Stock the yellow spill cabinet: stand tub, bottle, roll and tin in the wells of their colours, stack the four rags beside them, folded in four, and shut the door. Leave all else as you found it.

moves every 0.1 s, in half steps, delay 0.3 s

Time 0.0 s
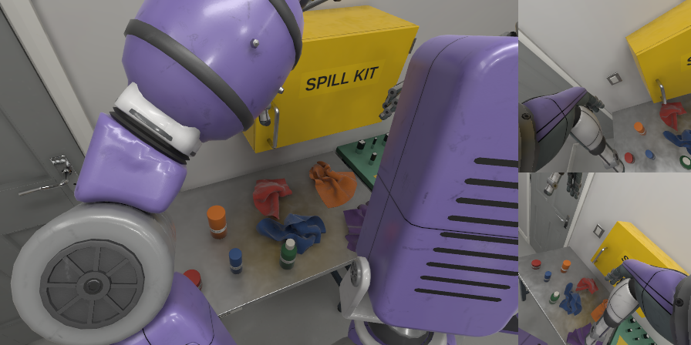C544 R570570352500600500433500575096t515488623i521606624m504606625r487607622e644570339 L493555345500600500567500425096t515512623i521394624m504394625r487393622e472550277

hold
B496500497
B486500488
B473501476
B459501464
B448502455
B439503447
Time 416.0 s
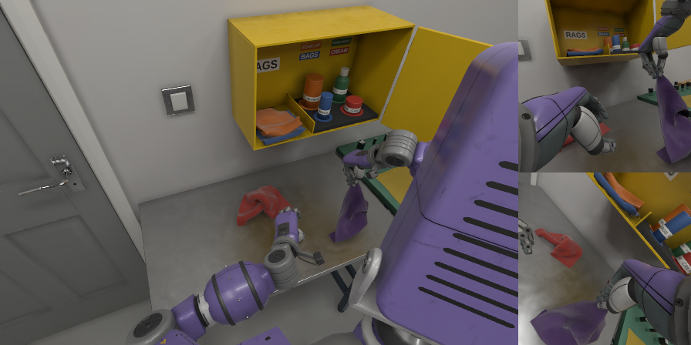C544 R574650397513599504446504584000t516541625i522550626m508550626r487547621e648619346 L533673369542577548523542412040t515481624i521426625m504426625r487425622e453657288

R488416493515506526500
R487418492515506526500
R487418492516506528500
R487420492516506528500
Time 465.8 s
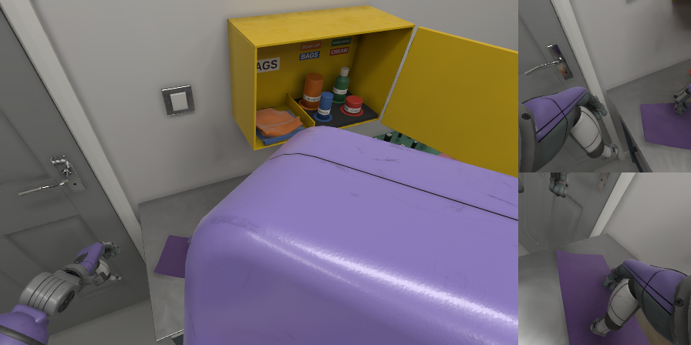C544 R458702358497600500445498584068t515505624i521588625m504589626r487589622e548655323 L405681341524594524538514408058t515490624i521417625m504417625r487416622e389635233

R504504499499536498500
R504504499499536498500
R503504498499536498500m500500499e473504492
R503504498499536498500
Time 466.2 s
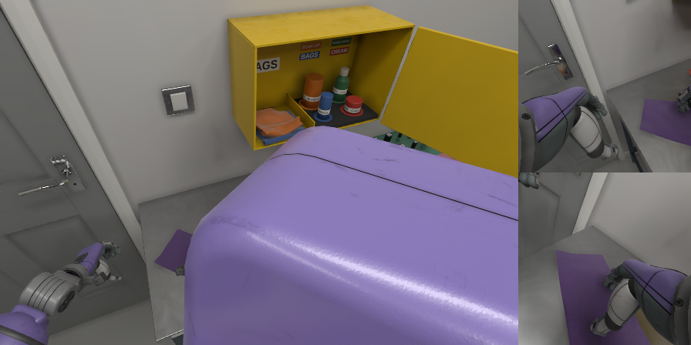C544 R458702358497600500466499594068t515505624i521588625m504589626r487589622e543657321 L405681341524594524538514408058t515490624i521417625m504417625r487416622e389635233

R503504498500536500500
R502504499500536500500
R503504501500536500500m499500501
R502504499499536498500
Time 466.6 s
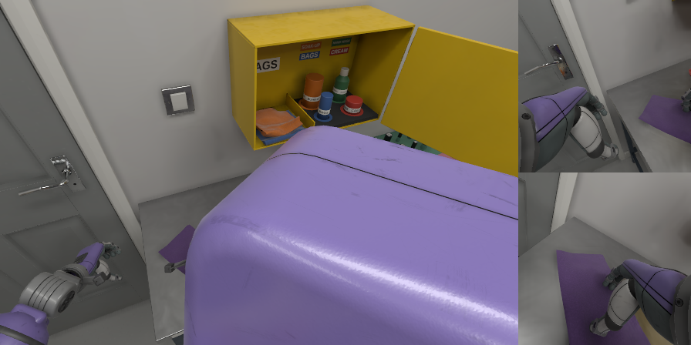C544 R459702358497600501490499599068t515505624i521588625m504589625r487589622e537658319 L405681341524594524538514408058t515490624i521417625m504417625r487416622e389635233

R503504498499534498500
R503504498500534500500
R504504499500536500500
R503504498499536498500e466494492
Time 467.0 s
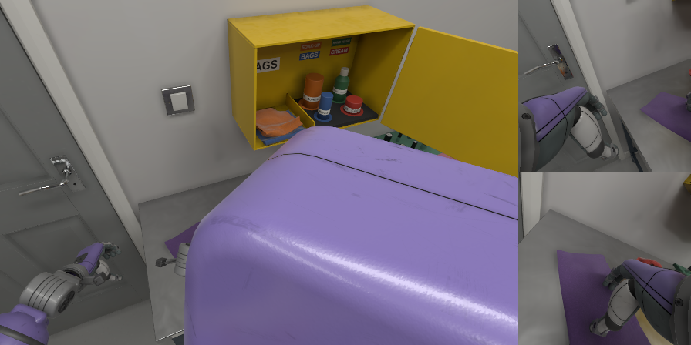C544 R459702358498600501514499599069t515505624i521588625m504589625r487589622e531659317 L405681341524594524538514408058t515490624i521417625m504417625r487416622e389635233

R502504499499536498500
R502504499500532500500
R502504499500522500500
Rm500500501
